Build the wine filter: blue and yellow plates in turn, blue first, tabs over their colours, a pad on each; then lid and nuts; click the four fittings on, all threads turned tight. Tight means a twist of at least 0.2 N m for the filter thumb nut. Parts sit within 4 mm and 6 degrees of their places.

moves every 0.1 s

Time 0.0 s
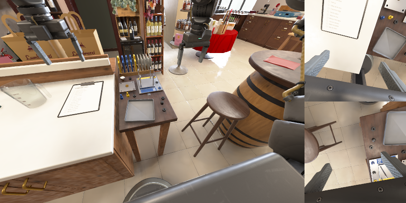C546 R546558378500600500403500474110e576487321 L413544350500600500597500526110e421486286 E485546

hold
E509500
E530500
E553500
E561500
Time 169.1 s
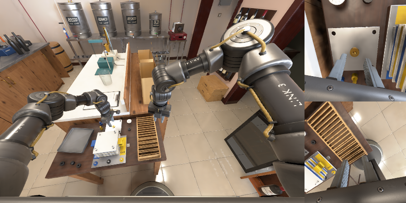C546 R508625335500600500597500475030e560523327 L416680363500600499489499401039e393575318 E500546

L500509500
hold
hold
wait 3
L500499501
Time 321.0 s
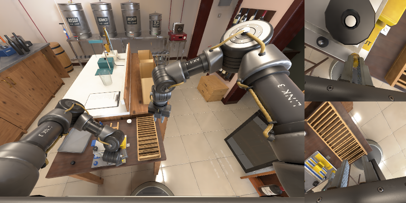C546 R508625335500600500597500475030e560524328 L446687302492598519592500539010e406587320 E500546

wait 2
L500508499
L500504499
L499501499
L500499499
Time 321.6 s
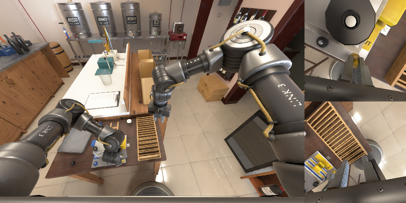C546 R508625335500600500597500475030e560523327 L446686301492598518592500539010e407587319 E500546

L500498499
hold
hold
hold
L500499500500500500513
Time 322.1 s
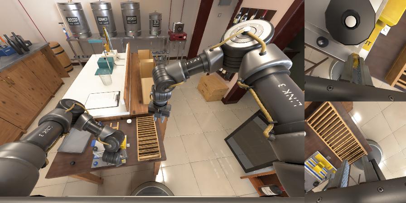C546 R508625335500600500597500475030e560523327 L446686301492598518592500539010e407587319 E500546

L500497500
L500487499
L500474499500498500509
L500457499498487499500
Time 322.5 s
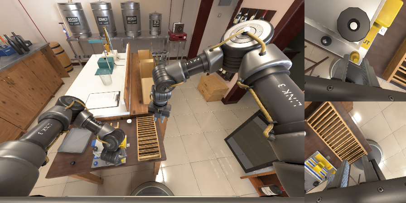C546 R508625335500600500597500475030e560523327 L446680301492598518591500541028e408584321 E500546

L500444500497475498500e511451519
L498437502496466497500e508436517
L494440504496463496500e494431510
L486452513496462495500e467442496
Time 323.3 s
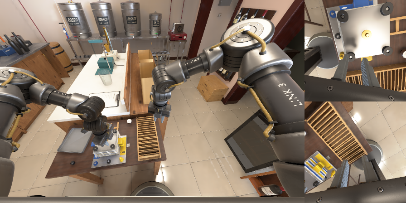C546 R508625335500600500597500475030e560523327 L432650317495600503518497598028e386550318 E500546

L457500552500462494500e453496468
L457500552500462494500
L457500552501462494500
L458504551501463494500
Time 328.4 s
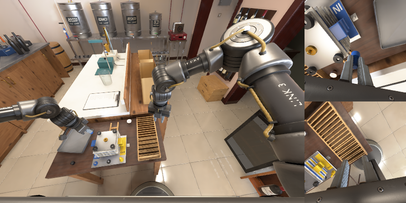C546 R508625335500600500597500475030e560523327 L396655330512598516419500559011e351557282 E500546

L516500434499517500500e484499469
L517501434500518500500e486499470
L516504438500517500500
L514509444499517499500
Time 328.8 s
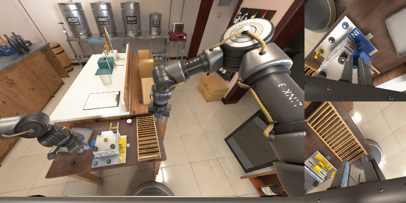C546 R508625335500600500597500475030e560523327 L402656305515598514435499576011e346557270 E500546

L511522456499517499500
L508536470499517500500
L504550485500516500500
L502555495500515500500
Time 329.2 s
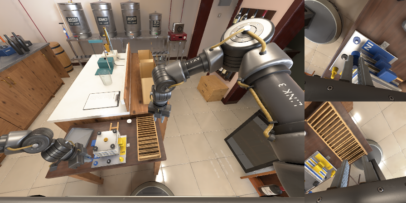C546 R508625335500600500597500475030e560523327 L405671295517598509454500589011e346564268 E500546

L500545499500510500500
L500530500500505500500e507514511
L500516500e503506506
L500509500e503505504
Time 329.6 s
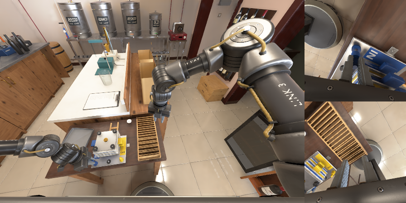C546 R508625335500600500597500475030e560523327 L405682295518598507460500592011e349571273 E500546

Le501502501
L500501500
hold
hold
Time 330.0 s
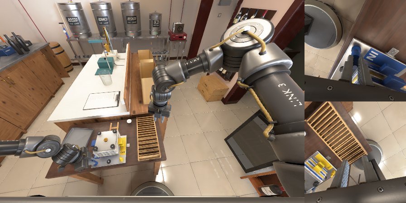C546 R508625335500600500597500475030e560523327 L405683294518598507460500592011e349571273 E500546

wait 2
L500500500
L500501500
L500502500
L500503500
L500504500
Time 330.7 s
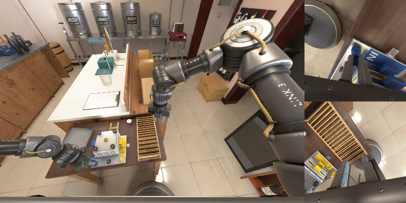C546 R508625335500600500597500475030e560523327 L405684294518598507460500592011e349572273 E500546

L500504500
L500503500
hold
hold
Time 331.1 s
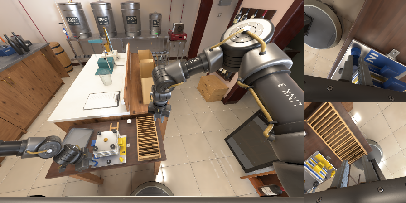C546 R508625335500600500597500475030e560523327 L405685295518598507460500592011e350572273 E500546

hold
L500501499
L500503499
L500505500
L500506500
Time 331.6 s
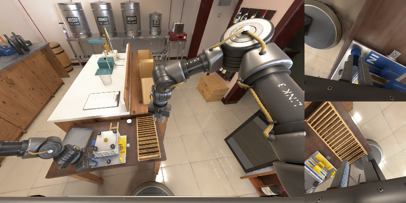C546 R508625335500600500597500475030e560523327 L405686295518598507460500592011e350573274 E500546

L500507500
L500509500
L500510500
L500511500
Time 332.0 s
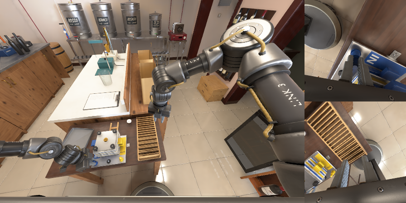C546 R508625335500600500597500475030e559523327 L404687295518598508460500592011e350574274 E500546

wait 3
L500509499
L500508499
L500504499
L500501499500501500500
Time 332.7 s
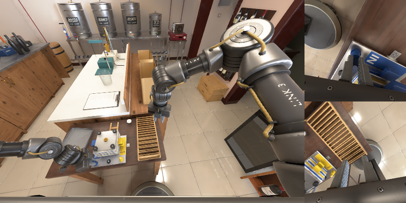C546 R508625335500600500597500475030e560523327 L404687295518598508460500592011e350574274 E500546

L500499500
L500498500
hold
hold
L500499500500500500513
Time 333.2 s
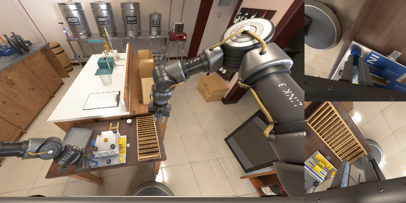C546 R508625335500600500597500475030e560523327 L405687294518598508461500592011e350574273 E500546

L500497500
L500488500
L498478500499496500524
L490476500497480502500
L482487499495464504500
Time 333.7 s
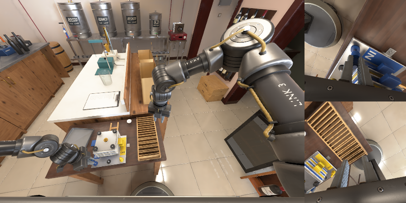C546 R508625335500600500597500474030e560523327 L403680295517598508452501588011e348570271 E500546

L476496500493452505500
L472500500491446505500
L472502500490443504500
L473502500491443502500
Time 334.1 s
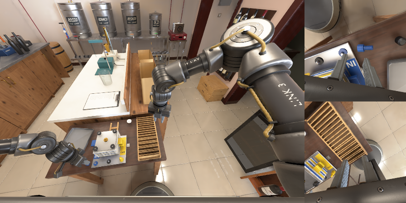C546 R508625335500600500597500475030e560523327 L393679295506600505407504537035e347569269 E500546

L475503499491444499500e497496495
L476504498491444495500e495495489
L476505499491443493500e494495486
L476506500492443491500e494497483
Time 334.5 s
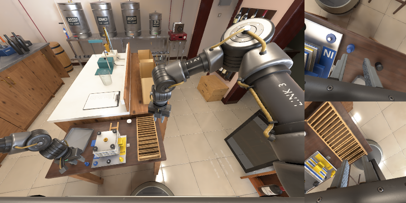C546 R508625335500600500597500475030e560523327 L383681294510599498408509461035e345567265 E500546

L477507501492444491500
L477506502493444491500
L477505502492443491500
L477505502493445491500
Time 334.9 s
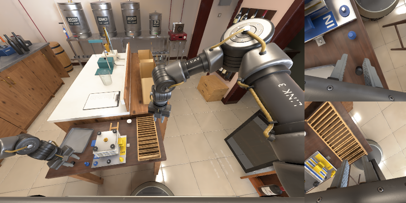C546 R508625335500600500597500475030e560523327 L374683295524597501463510408035e343567258 E500546

L478505502493446491500
L479505502494450491500
L483504502495461493500
L488503502497474496500
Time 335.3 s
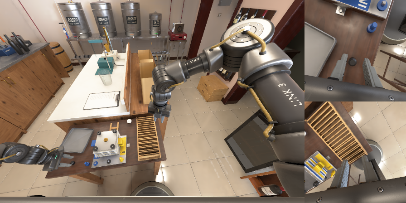C546 R508625335500600500597500475030e560523327 L366685296531594511528502404035e342567253 E500546

L495501501498487498500
hold
hold
hold
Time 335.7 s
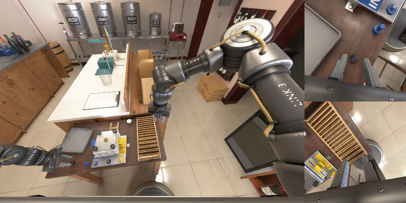C546 R508625335500600500597500475030e560523327 L365686296532594513539500408035e342567252 E500546

L500507500
L499514501
L500520500
L500520500
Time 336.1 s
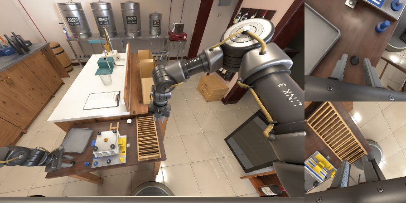C546 R508625335500600500597500475030e560523327 L365691296532594513539500408035e343570254 E500546

L500516500
L500511500e503507507
Le502502506
hold
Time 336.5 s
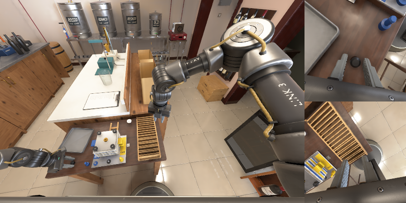C546 R508625335500600500597500475030e560523327 L364695296532594513539500408035e344573257 E500546

hold
hold
L500500500500499500465
hold
hold
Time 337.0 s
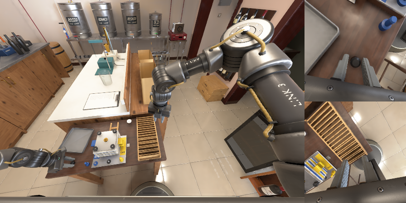C546 R508625335500600500597500475030e560523327 L364695296532594513540500408022e345573257 E500546

hold
hold
hold
L501488499
L504476499500498500500
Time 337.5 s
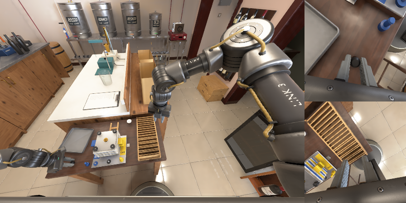C546 R508625335500600500597500475030e560523327 L365693296532594514540500408021e344572257 E500546

L516463500500491500500
L530457501500483500500
L540453502500478500500
L542453502500476500500
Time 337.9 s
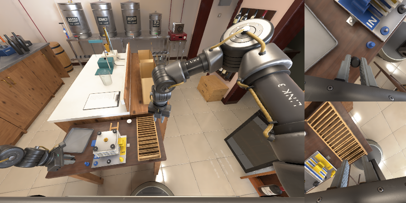C546 R508625335500600500597500475030e560523327 L376676297527594521560500420021e341563248 E500546

L542454502500476500500
L542455502500476499500
L544460502500476499500
L547467501500476499500
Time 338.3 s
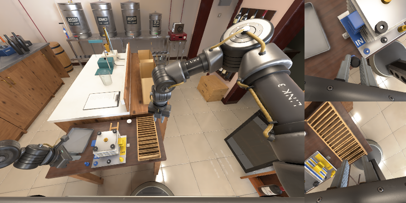C546 R508625335500600500597500475030e560523327 L393659297519594528583500444021e340558243 E500546

L552479501500476500500
L555490501500476500500e514526559
L552506502500475500500e525534578
L545520503500475500500e537539586
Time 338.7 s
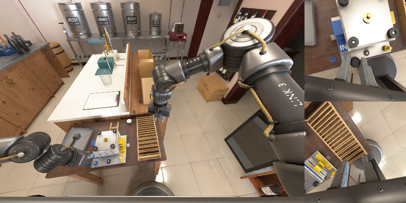C546 R508625335500600500597500475030e560523327 L413657298509594533596500473021e344566263 E500546

L536536502500475500500e545545577
L528547500500476500500
L521553499500477500500
L516551498500479500500
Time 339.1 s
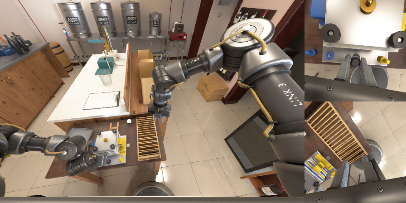C546 R508625335500600500597500475030e560523326 L423675298498594535600500505021e362584287 E500546

L510539499500486500500
L504526499500493500500
L501514500
L500508500
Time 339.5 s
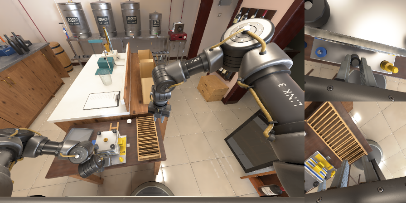C546 R508625335500600500597500475030e560523327 L425685298495594534599501514021e367594288 E500546

hold
hold
hold
L500500500
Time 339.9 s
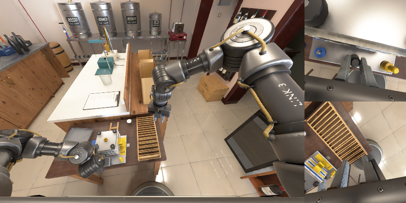C546 R508625335500600500597500475030e560523327 L425685298495594534599500514021e367594287 E500546

hold
L500501499
L500502500
L500503500
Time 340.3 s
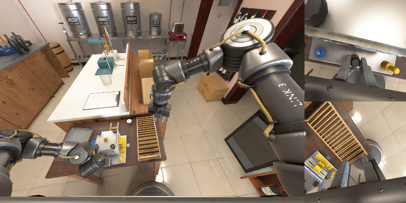C546 R508625335500600500597500475030e560523327 L425686298495594534599500514021e367594287 E500546

L500504500
L500504500
L500503500
hold
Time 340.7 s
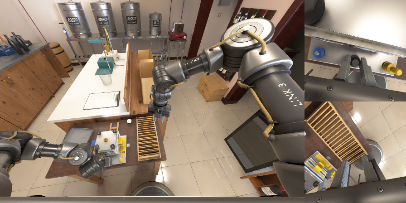C546 R508625335500600500597500475030e560523327 L425687298495594534599500514021e366595286 E500546

hold
hold
L500501500
L500503500
L500505499
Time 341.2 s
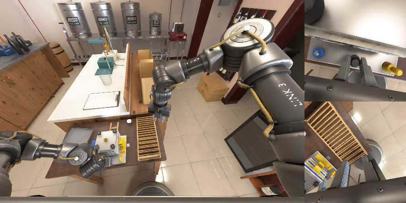C546 R508625335500600500597500475030e560523327 L425688298495594534599500514021e366595285 E500546

L500506500
L500507500e500501500
L500508500
L500510500
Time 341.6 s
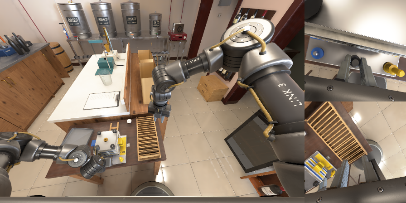C546 R508625335500600500597500475030e560523327 L425689299495593535599500514021e366595285 E500546

L500510499499500499500
hold
hold
hold
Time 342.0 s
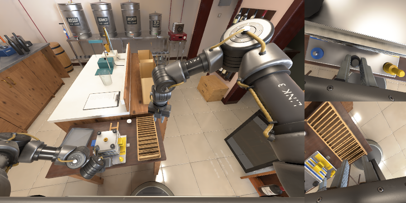C546 R508625335500600500597500475030e559523327 L425689299495593536599500514021e365595285 E500546

L500507499498500500500
L500504499
L500501499
L500498499
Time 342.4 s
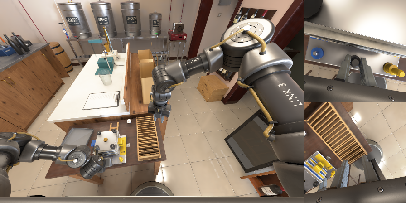C546 R508625335500600500597500475030e560523327 L425689298495594535599500514021e365595285 E500546

hold
hold
hold
L500498500500500500513
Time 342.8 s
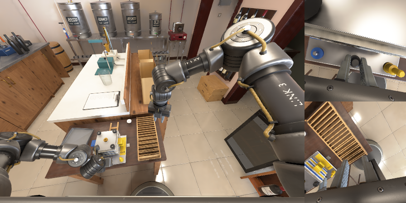C546 R508625335500600500597500475030e560522327 L425689298495594534599500514021e366595285 E500546

hold
L500494500
L500488500
L498481499500502500500
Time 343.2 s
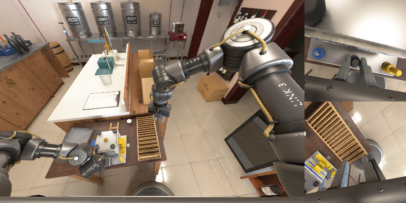C546 R508625335500600500597500475030e560523327 L425686298495594534599500514021e366594285 E500546

L496483497500506500507
L492490495500512500500
L487496495500517500500
L483499495500520500500
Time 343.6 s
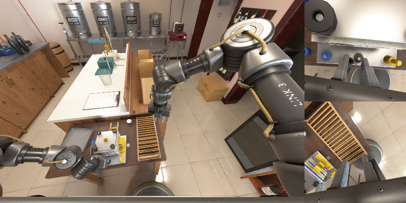C546 R508625335500600500597500475030e560523327 L422683297501594534600500497028e359589278 E500546

L484499496500521500500
L481500494500528500500
L474502492500539500500e476471467
L466502491500549500500e476465467
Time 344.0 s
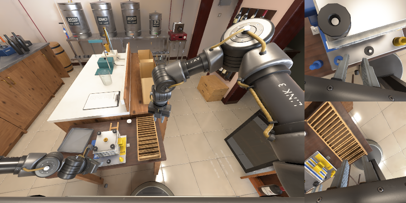C546 R508625335500600500597500475030e560523327 L413683294515594530590500456028e349582266 E500546

L462499494501554499500e482465475
L459496498500555499500
L457494502500553500500
L461493503500545500500
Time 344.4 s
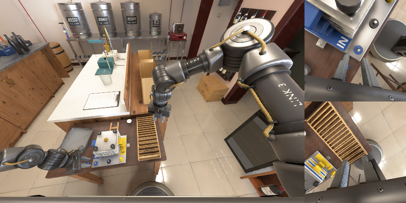C546 R508625335500600500597500475030e560523327 L397682294532594513538500407028e344569258 E500546

L471495502500532500500
L482497501499520500500
hold
hold
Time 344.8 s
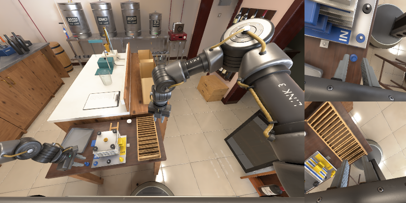C546 R508625335500600500597500475030e560523327 L390681294534594505514500401028e343567258 E500546

hold
hold
hold
hold
